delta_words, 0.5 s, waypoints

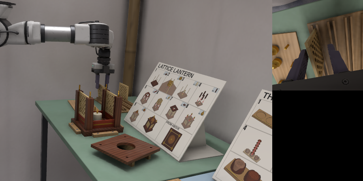R -150 333 1537, -1 100 -1, 87 1 49, 40. Base. Camera 420, 2 22 98, 100 -9 0

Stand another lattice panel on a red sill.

R right 0 tipaway 0 close 37 B500500500
